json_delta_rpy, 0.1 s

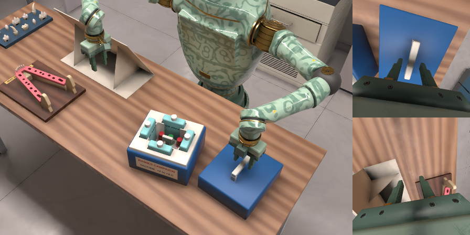R 538 -244 217, 4 0 -100, 100 -3 4, 42. L 524 407 129, 0 0 -100, 3 100 0, 46. Base. Camera 1260 687 1215, -52 -40 -75, -61 79 0

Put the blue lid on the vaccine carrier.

{"left": {"position": {"x": 0.4, "y": -0.2, "z": -9.2}}}
